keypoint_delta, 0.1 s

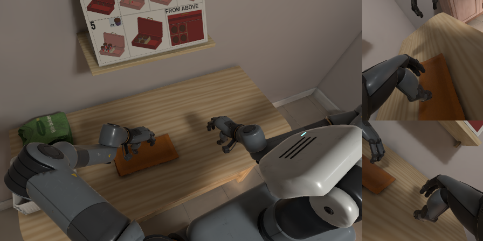R 223 824 528, -9 99 14, -44 -17 88, 49, tips 17 14 123, 27 80 124, 6 80 124, -16 80 121. L -71 906 500, 4 100 3, -76 5 -65, 55, tips 16 -11 124, 27 -82 125, 6 -83 125, -16 -83 121. Base. Camera 1757, 8 81 58, 100 -10 0

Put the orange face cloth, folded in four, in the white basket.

R503497502504501494500500502t500500500i500500500m500500500r500500500 L501502501496501498506500500t500500500i500501500m500500500r500501500 B500500500
